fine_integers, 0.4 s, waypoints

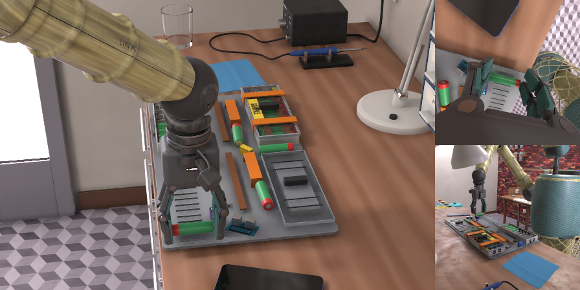R 621 -143 44, 0 0 -100, -100 -7 0, 64. Camera 619 -1033 713, 4 86 -51, 100 -6 -2
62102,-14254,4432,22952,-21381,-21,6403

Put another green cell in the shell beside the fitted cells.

61849,-10700,7960,25870,-17853,36,5559
